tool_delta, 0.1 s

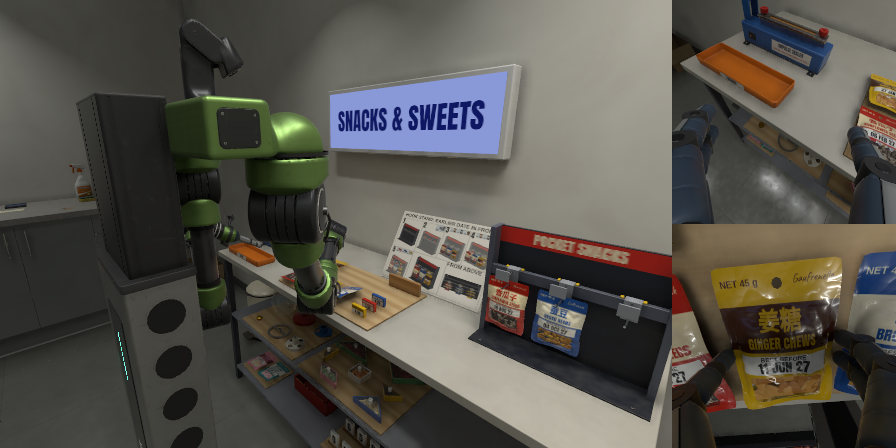R -67 566 1188, -4 100 -5, 68 -1 -74, 99, tips 0 -59 145, 12 58 147, -12 57 147. L -386 431 1279, 24 58 78, 96 0 -29, 126, tips 0 75 145, 12 -74 147, -12 -74 147. Base. Camera 591, 0 26 96, 100 1 0

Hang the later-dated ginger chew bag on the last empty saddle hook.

R498501475500500500485t500505501i500497501m500496501 L500500500500500500500 B500500500
